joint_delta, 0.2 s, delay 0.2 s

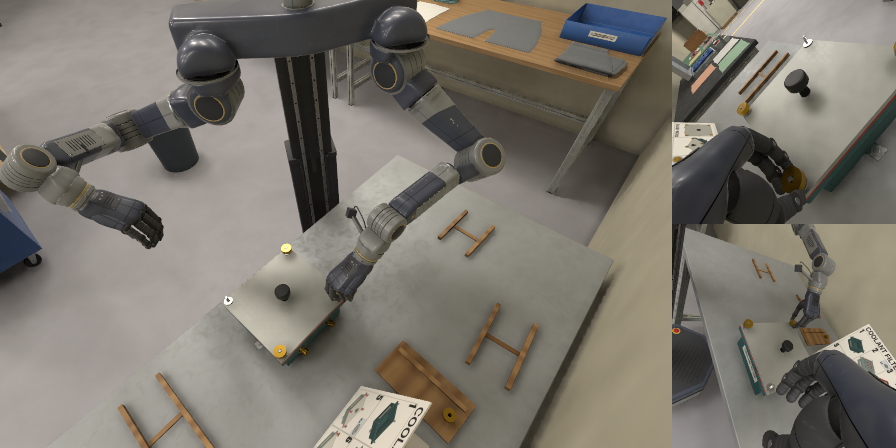R joints 108 70 -69 95 110 -109 -81, 270 -434 322, 0 -1 -100, 26 97 -1, 40, tips 15 19 124, 21 74 126, 4 74 125, -13 75 122, -28 76 109. L joints 38 53 -101 96 56 -48 -9, 417 -12 123, 2 1 -100, -34 94 0, 13, tips 23 -33 123, 23 -70 126, 6 -52 123, -10 -43 56, -22 -42 51. Torso joints 755. Base. Camera 855 -88 916, -64 10 -76, 22 97 -5

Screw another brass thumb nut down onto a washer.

R505499501500501497495501t500500500i500499500m500500500r500500500l500500500 L480506494503536498465487t496469486i498522493m500508494r500500500l500500500 B500500500
